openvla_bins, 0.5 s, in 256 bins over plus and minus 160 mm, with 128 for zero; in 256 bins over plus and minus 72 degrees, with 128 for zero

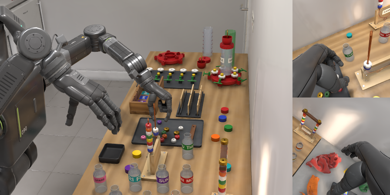R -124 59 956, 5 89 45, 98 4 -20, 96, tips 15 -12 123, 21 106 124, 4 106 125, -13 107 122, -28 104 102. L 53 78 1541, -2 99 14, -98 -5 20, 16, tips 15 -25 124, 15 -69 125, 6 -43 74, -10 -40 65, -21 -39 59. Base. Camera 914, -5 -89 -46

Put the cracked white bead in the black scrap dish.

128 128 128 128 128 128 255 128 128 128 128 128 128 128 128 128 128 128 128 128 128 128 117 150 94 128 128 128 43 128 128 128 128 128 128 128 128 128 128 128 128 128 128 128 128 128 128
